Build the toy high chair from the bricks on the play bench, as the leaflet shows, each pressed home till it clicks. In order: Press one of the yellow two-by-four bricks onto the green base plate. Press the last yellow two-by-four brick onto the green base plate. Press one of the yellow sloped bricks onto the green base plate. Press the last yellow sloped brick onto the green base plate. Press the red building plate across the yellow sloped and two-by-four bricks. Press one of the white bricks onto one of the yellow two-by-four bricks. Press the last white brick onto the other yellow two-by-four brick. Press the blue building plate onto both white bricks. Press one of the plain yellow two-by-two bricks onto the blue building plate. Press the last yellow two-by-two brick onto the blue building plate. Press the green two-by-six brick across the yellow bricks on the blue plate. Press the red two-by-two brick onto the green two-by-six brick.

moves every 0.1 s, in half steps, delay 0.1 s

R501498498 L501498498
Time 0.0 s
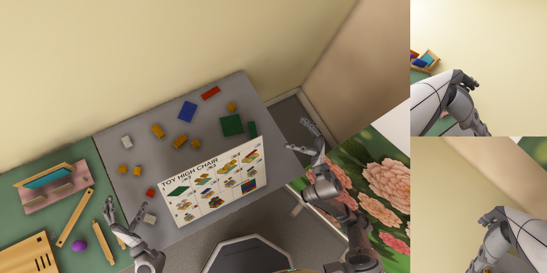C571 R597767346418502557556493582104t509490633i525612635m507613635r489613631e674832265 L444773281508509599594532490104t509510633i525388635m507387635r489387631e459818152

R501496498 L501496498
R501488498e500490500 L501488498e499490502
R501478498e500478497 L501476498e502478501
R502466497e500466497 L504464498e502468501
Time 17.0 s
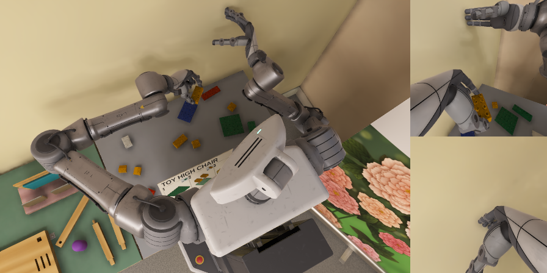C571 R524712420407502536536493593104t509490633i525612635m507613635r489613631e618778359 L505762382550584480463500407039t512489634i515416635m507451568r489454560e403715310

L561558482500538500500t499458489
L557564481500538500500t499458489
L554568480502540499500t499458489i506541486
L555572482502540499500t499458490
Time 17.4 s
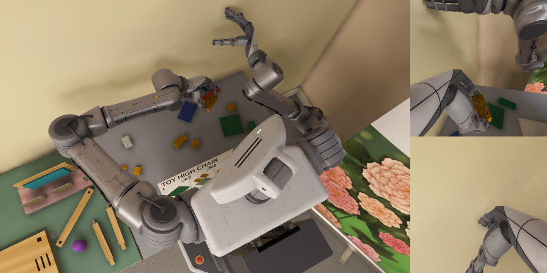C571 R524712420407502536536493593104t509490633i525612635m507613635r489613631e617778360 L518774379543584466439500421039t512489634i515416635m507451568r489454560e413716322

L555574485500538500500t499458490
L558574485501538502500t499458490
L561578488501540502500t499458490
L561584495501540502500t498458490
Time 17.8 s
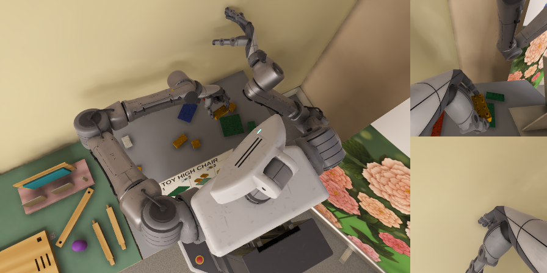C571 R524713420407502536536493593104t509490633i525612635m507613635r489613631e617778360 L530790376532584455419500442039t512489634i515416635m507451568r489454560e426727331

L562588508501538502500t498458490
L559586523503536500500t498458490
L550578544503532500500t498458489
L536568548503524500500t498458489
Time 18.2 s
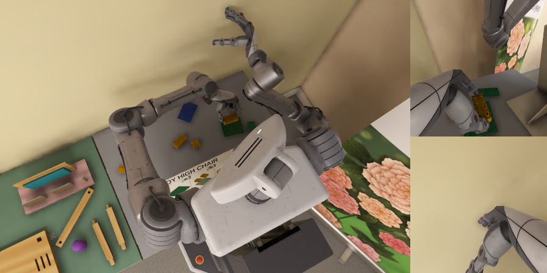C571 R524713420407502536536493593104t509490633i525612635m507613635r489613631e617778360 L542808377518584448406500467039t512489634i516416635m507451568r489454560e450741338

L520550536503514500500t498458489e612510518
L507534520t498458490
L501518510t498458490
L498508504501500502500t498458490
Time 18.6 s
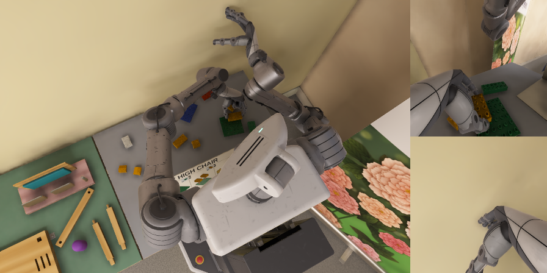C571 R525712420407502536536493593104t509490633i525612635m507613635r489613631e617778359 L548820385512583446402501479039t512489634i516416635m507451568r489454560e473745342

L497502500501500502500t498458490
Lt497458489
Lt497458489
Lt497458489
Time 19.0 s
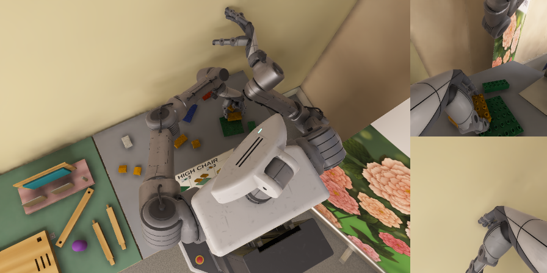C571 R524713420407502536536493593104t509490633i525612635m507613635r489613631e617778359 L548821386512584447402500479039t512489634i516416635m507451568r489454560e475745342

Lt497458489
Lt497458490
Lt497458490
Lt497458489
Lt497458489
Lt497458489
L497496497t497458489
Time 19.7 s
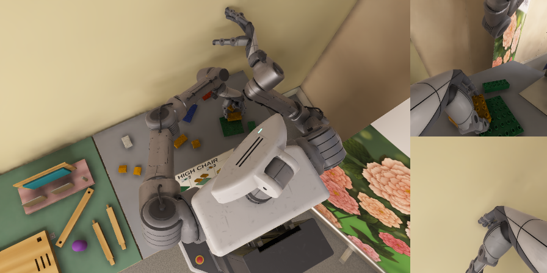C571 R524713420407502536536493593104t509490633i525612635m507613635r489613631e617778359 L548821386512584447402500479039t512489634i516416635m507451568r489454560e475745342

Lt496458489
Lt496458489
Lt496458489
L499498496t496458489
Lt496458489
L497500497503498500500t496458489
L496500498504492502500t496458489
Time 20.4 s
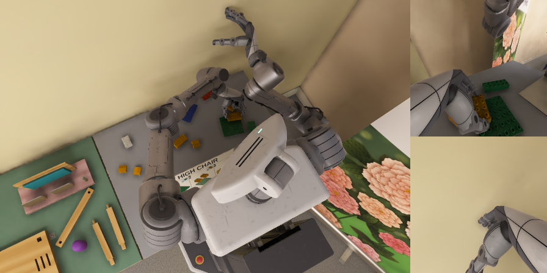C571 R524713420407502536536493593104t509490633i525612635m507613635r489613631e617778359 L548821386512584447402500479039t512489633i516416635m507451568r489454560e474745342

L495500497507490502500t496458489
L496500495507490502500t496458490
L496502495t495458490i506541486
L499502496503498500500t495458489
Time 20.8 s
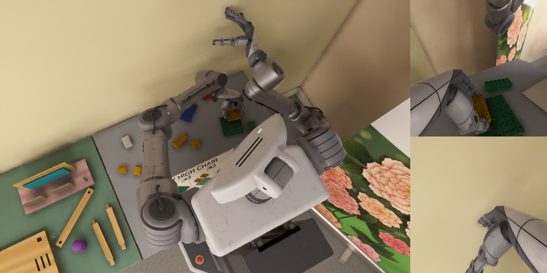C571 R524712420407502536536493593104t509490633i525612635m507613635r489613631e617778359 L547822386513586451404500473039t512489634i516416635m507451568r489454560e468746341

L500504497t495458489
L502504496t495458489
L502504496t495458490
L499504498t495458490
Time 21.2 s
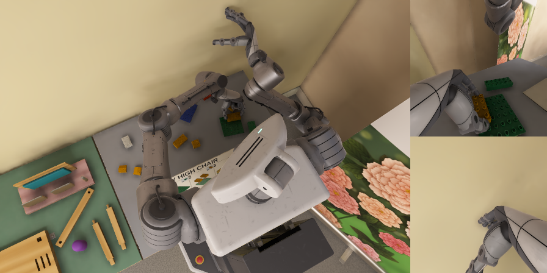C571 R524713420407502536536493593104t509490633i525612635m507613635r489613631e618778359 L547823386514587452404500472039t512489633i516417635m507451568r489454560e468746340

L497508497t495457489
L497512497t495458489
L497518497t495458489
L497518497t495458489
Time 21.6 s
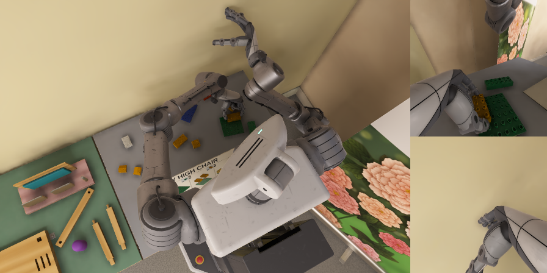C571 R524712420407502536536493593104t509490633i525612635m507613635r489613631e618778359 L547824386514587452404500472039t512489633i516416635m507451568r489454560e469747340

L497518497t503458491i505540487
L497518497500500500500t503458491
Lt504457491
Lt504457491
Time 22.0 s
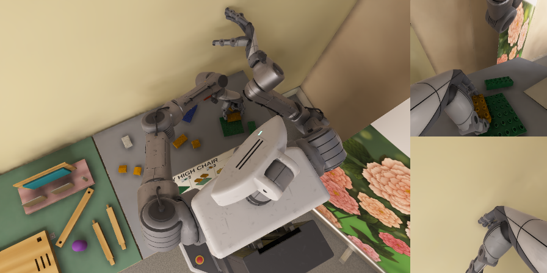C571 R524712419407502536536493593104t509490633i525612635m507613635r489613631e618778359 L548824386514586452404500473040t512490633i515417635m507451568r489454560e471747340

Lt503463493i506534490
L495512497t501484499i502514498
L495506497t500499500i499500500
L496500495t500501500i498500500
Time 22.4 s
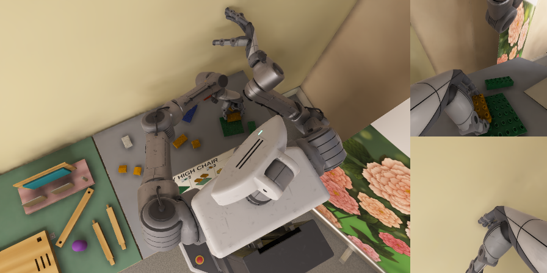C571 R524713420407502536536493593104t509490633i525612635m507613635r489613631e618778359 L548824386514586452404500472041t512491633i516417635m507451568r489454560e471747340

L498494494i499500500
Lt500501500
L499494496t500501500i500499500
Lt499504500i500493500m500501502r500501502
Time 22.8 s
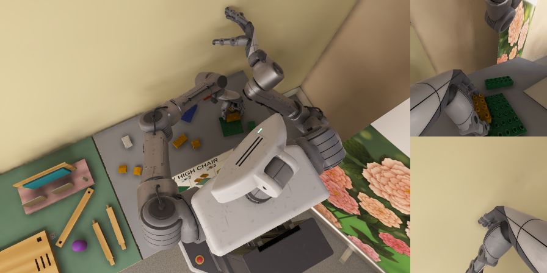C571 R524713420407502536536493593104t509490633i525612635m507613635r489613631e617778359 L547824386514587452404500472044t511493633i514415635m507451568r489454560e469747340

L500496497t499505500i501487500m500502507r500501506
Lt499503500i501490500m500502508r500501506
Lt500500501m500501508r500501506
Lt500498501m500500505r500501505 E499501
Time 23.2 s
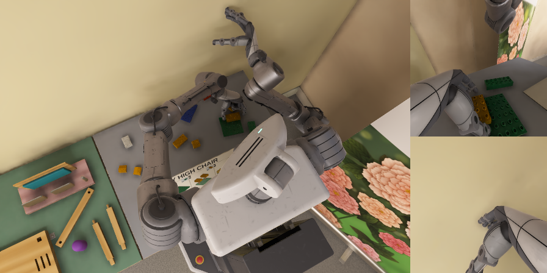C571 R524712420407502536536493593104t509490633i525612635m507613635r489613631e617778359 L547824386514587452404500472053t511498633i515403635m507453575r489455566e469747340

Li501500500m500500504r500501504 E488514
Lt500498500 E465541
E439572
E422593
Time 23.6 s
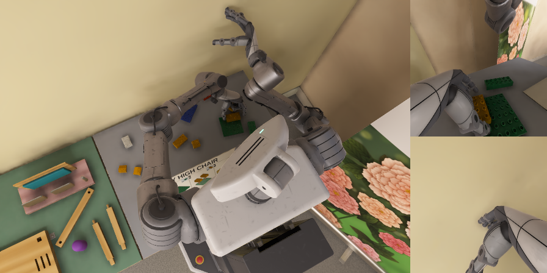C571 R524712420407502536536493593104t509490633i525612635m507613635r489613631e617778359 L547824386514587452404500472051t511495634i516403635m507453580r489456571e469747340

E422592
E441569
hold
hold
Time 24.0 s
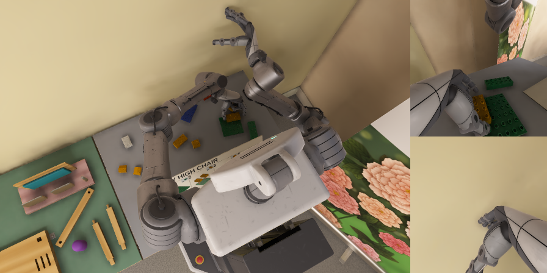C571 R524712420407502536536493593104t509490633i525612635m507613635r489613631e617778359 L547824386514587452404500472050t511495634i516403635m507453580r489456571e469747340

hold
hold
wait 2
L497494496
L491474496500498500500
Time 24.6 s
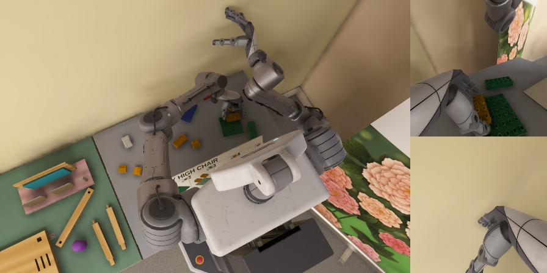C571 R524712420407502536536493593104t509490633i525612635m507613635r489613631e617778359 L547824386514587452404500472050t511495634i516403635m507453580r489456571e469747340

L479454492500496500500e451474504
L450442484500486500500e406466495
L422438477496476498500e375466477
L403440469495470497500e362468458
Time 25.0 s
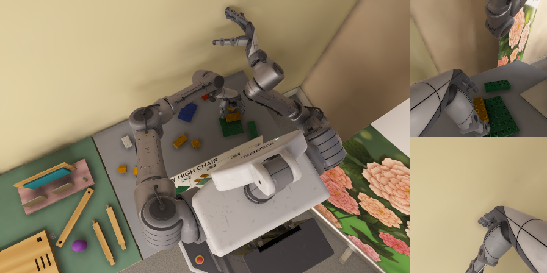C571 R525713420407502536536493593104t509490633i525612635m507613635r489613631e617778359 L543816385515587453405499468050t511495634i516403635m507453580r489456571e457743340

L398446467495466497500e370468448
L398454467495462497500e376466435
L402458469496462496500e387464430
L404460468496462496500
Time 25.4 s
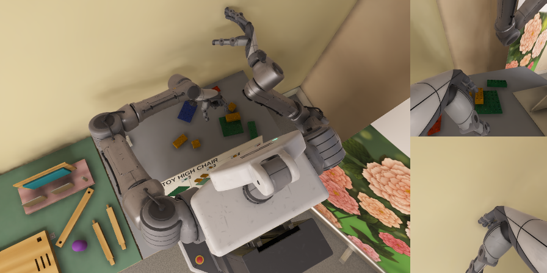C571 R524712420407502536536493593104t509490633i525612635m507613635r489613631e618778359 L523805379528585456416500446050t511495634i516403635m507453580r489456571e429734329

L406462469494462495500
L410464470494462495500
L411464471496462496500
L414466470497462496500e435464416
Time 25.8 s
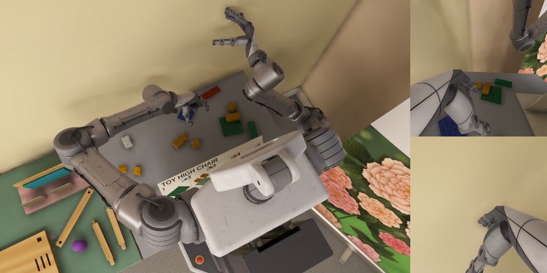C571 R524712420407502536536493593104t509490633i525612635m507613635r489613631e618778359 L504796373542583463434500425050t511495634i516403635m507453580r489456571e408727313

L417466469497462496500e443466413
L419466470496462496500e450474408
L419468470496460494500e457482402
L419468470498460495500e464490397
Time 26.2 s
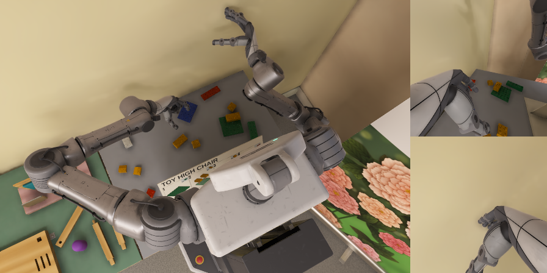C571 R524712420407502536536493593104t509490633i525612635m507613635r489613631e618778359 L486789368553581475457500410050t511495634i516403635m507453580r489456571e396720293

L419466470498462495500
L419466470498462495500
L418466472500462496500
L416466471500462496500
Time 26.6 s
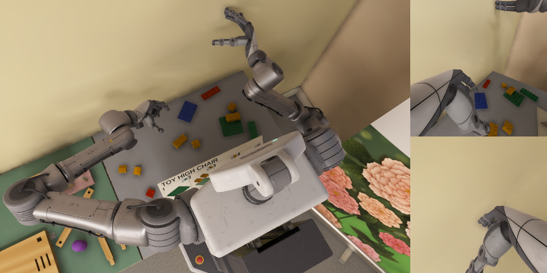C571 R524712420407502536536493593104t509490633i525612635m507613635r489613631e618778359 L469782363561578491485500401050t511495634i516403635m507453580r489456571e389717271

L412466469500462496500
L409464468501462494500
L407462467501460494500
L404460468500462496500
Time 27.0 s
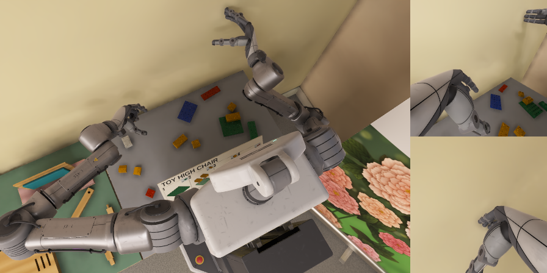C571 R524712420407502536536493593104t509490633i525612635m507613635r489613631e618778359 L451774357564576508512500401050t511495634i516403635m507453580r489456571e388713249

L403458467502464496500
L406460469502468496500
L414464470502474496500
L430470478501484498500
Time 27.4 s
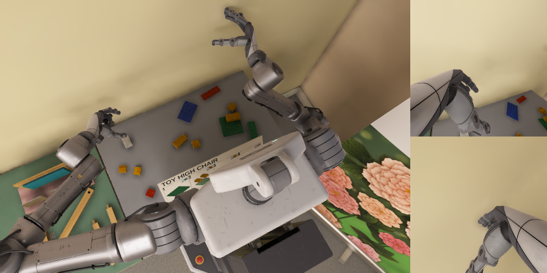C571 R524712420407502536536493593104t509490633i525612635m507613635r489613631e618778359 L431765351562574525538500407050t511495634i516403635m507453580r489456571e390704232

L450478484500492500500
L475486492
L493494496
hold
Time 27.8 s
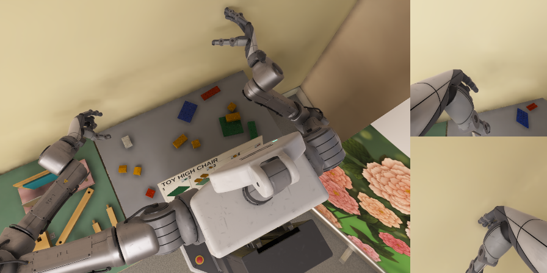C571 R524712420407502536536493593104t509490633i525612635m507613635r489613631e618778359 L419761348561573530545500411050t511495634i516403635m507453580r489456571e392694227

hold
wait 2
L506500501
L509500500
L507500499
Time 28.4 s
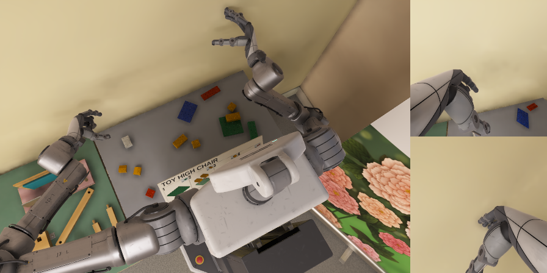C571 R524712420407502536536493593104t509490633i525612635m507613635r489613631e618778359 L419761348561573530545500411050t511495634i516403635m507453580r489456571e391694227

hold
hold
hold
R503508499e499508502 L503506499e498508504
R503522499e499524502 L503522499e498524504
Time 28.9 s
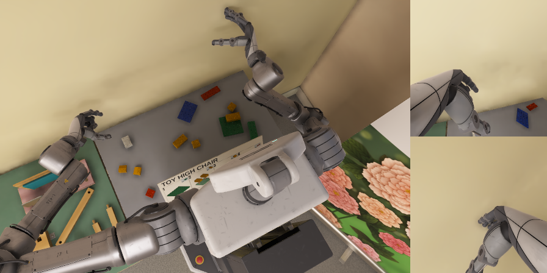C571 R524712420407502536536493593104t509490633i525612635m507613635r489613631e618778359 L420761348561573530545500410050t511495634i516403635m507453580r489456571e391695227

R503538499e498540499 L503538499e498540504
R503550499e499548493 L503550499e498552504
R503552499e500548491 L504550500e498554504
R504546497e500546496 L505546498e499550502
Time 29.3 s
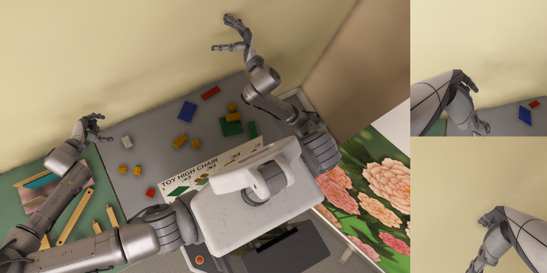C571 R524722420407503536536493593104t509490633i525612635m507613635r489613631e618785358 L419770348561573530545500411050t511495634i516403635m507453580r489456571e391702227

R504540497e499542502 L504540497e499546502
R503540499e499542502 L504540497e499544502
R503538499e498540504 L503536499e498542504
R503534499e499538506 L503534499e498538504
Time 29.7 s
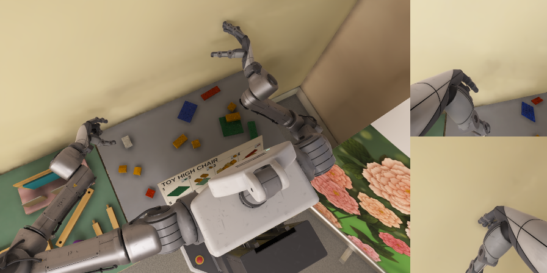C571 R524731420407502536536493593104t509490633i525612635m507613635r489613631e618795358 L420780348561573530545500411050t511495634i516403635m507453580r489456571e391712227

R503524499e497530514 L503522499e499528502
Le500516500
hold
L504498497
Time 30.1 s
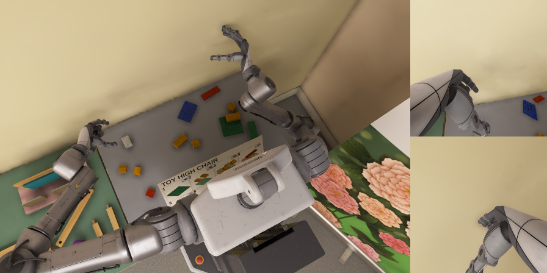C571 R524735420407502536536493593104t509490633i525612635m507613635r489613631e617801360 L419783348561573530545500410050t511495634i516403635m507453580r489456571e391718227

hold
L503500499
hold
Ri498500500m499490500r500496501
Ri495500500m498463491r499475498
